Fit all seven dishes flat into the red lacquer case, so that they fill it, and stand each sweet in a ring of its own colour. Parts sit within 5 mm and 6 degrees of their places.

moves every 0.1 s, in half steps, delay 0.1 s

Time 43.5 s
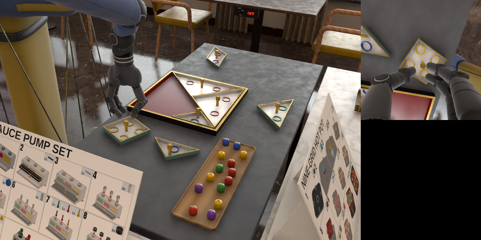C532 R458661521500600500405500531023t500477677i515522678m485522678e415525435

R497502501
R496500503
hold
hold
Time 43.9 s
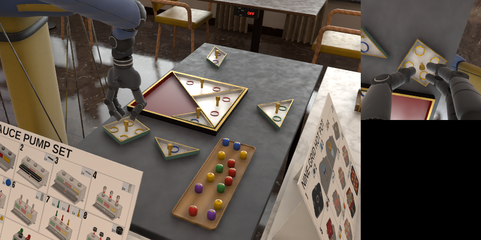C532 R458663520500600500405500531023t500477677i515522678m485522678e415526435

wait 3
R499496502
hold
hold
R499498502
hold
Rt500504500i500495500m500496500
R498502504t500505500i500494500m500495500
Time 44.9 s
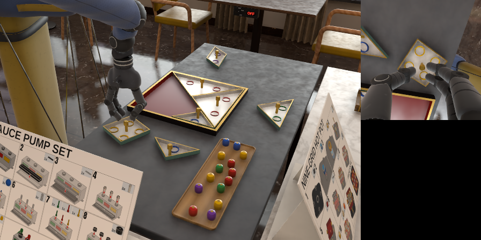C532 R458663520500600500405500531023t500477677i515522678m485522678e415526435

R498510504t500505500i500494500m500495500
R498520504t500505500i500494500m500495500
R498524504t500505500i500494500m500495500
R497522501t500505500i500494500m500495500e491516500
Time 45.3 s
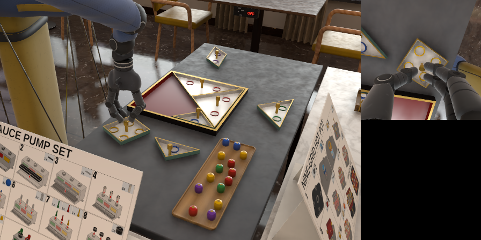C532 R458665521499600500405500531011t500483677i515516678m485517678e416527436

R497520501t500505500i500494500m500495500e487514496
R497514501t500499500i500494500m500498500e487512498
R498508504t500504498i500498499m500497499e492508498
Rt500508496i500497497m500495497e494502499
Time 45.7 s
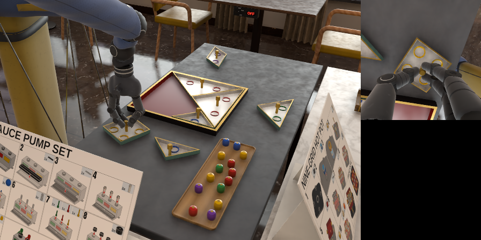C532 R458670520499600500405499531004t500485677i515510679m485513679e417530436

Rt500512495i500495497m500493497
Rt500511496
hold
Rt500509496
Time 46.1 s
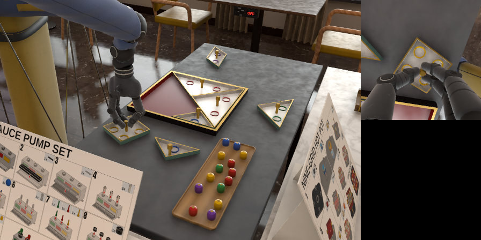C532 R458670520500600500405500531002t500487676i515510678m485513678e417530436

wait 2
R497490501t500506498i500497499m500495498
R497478501
R498456504
R503436508500504500500
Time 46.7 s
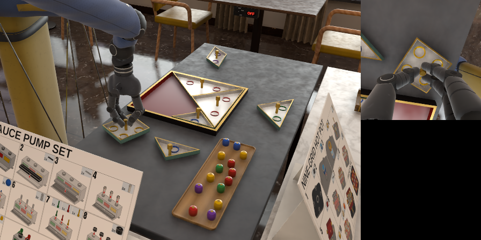C532 R457668520500600500405500531002t500486676i515510678m485513678e416529436

R523424520500510500500
R546422538501516503500
R573446560502518505500t500508497i500495498m500493498e601486525
R593476575502520505500t500509496i500494497m500492497e634492539
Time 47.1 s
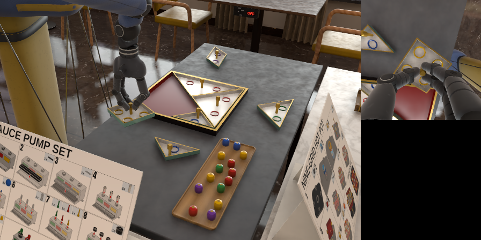C532 R464653526499600501408499539002t500487677i515510678m485513678e418526436

R602494582502520505500
R600496583503520504500t500510496i500493497m500491496
R594496580503522504500
R593496579504522502500i500494498e604502560
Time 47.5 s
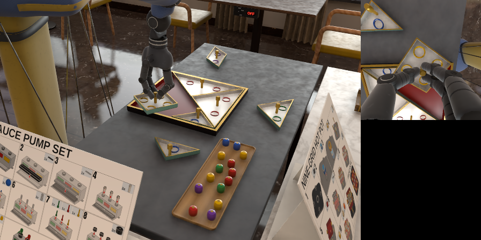C532 R485652542496600503415495552002t500487676i515510678m485513678e447526446

R588504575504518502500
R581514567502514501500
R554530544
R526540524501504498500
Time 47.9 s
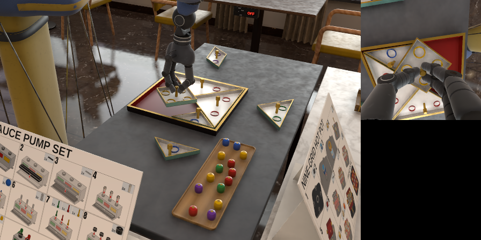C532 R503655556494600505422492562002t500487676i515510678m485513678e468527459

R505534507
R499518502
R497506501
R496502503
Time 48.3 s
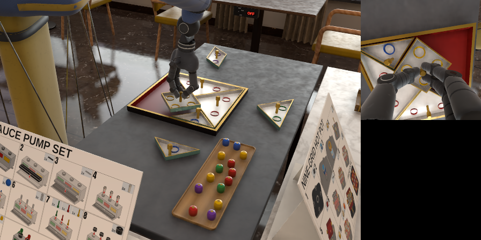C532 R505661558495600505422492562002t500487676i515510678m485513678e472532463

hold
hold
hold
hold
hold
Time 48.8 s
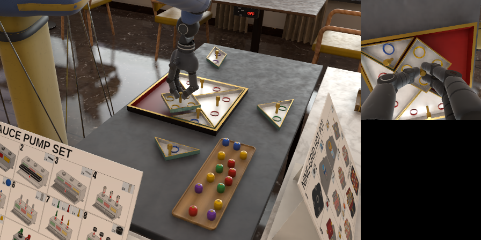C532 R505662558495600506422493562002t500487676i515510678m485513678e472532463

hold
R496496503
hold
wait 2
R497498501498500499500
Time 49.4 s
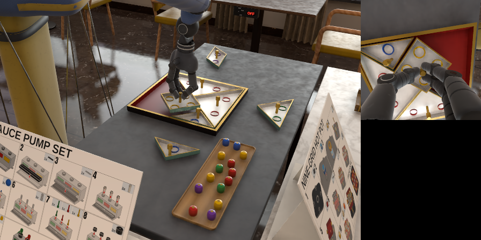C532 R505662558495600506422493562002t500487676i515510678m485513678e472532463

R497498501496500498500
R496500503497500496500
R496502503497500496500
R497506501
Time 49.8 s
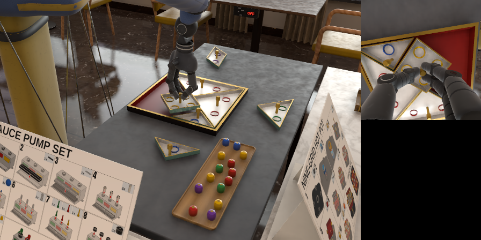C532 R504662558497600504422495563002t500487676i515510678m485513678e472533463

R499510502
R499512502e501506503
R497514501e500502500
R500510500e499506502
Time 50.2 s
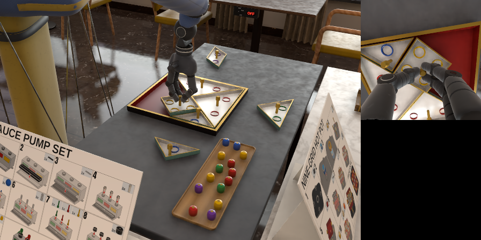C532 R504665558497600503422496563002t500487676i515510678m485513678e473534464

R503508499
R503504499
R504502497
R503502499
